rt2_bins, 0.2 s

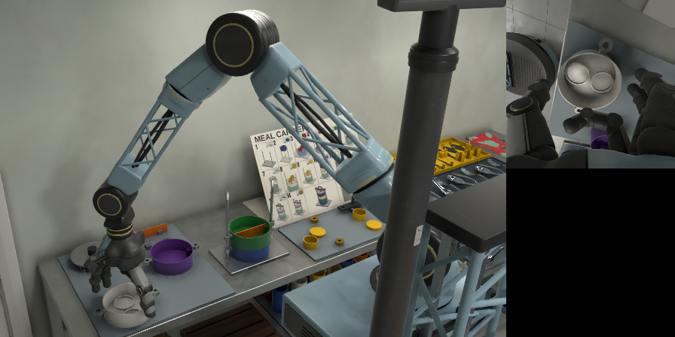R 577 399 62, -1 -1 -100, 96 27 -1, 143, tips 0 -86 176, 30 85 178, 0 80 178, -30 -25 119. Base. Camera -506 774 972, 74 -51 -45, -56 -83 2

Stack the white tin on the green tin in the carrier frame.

0 128 128 121 128 128 128 14 128 128 128 128 128 128 128 128 128 128 128 128 128 128 128
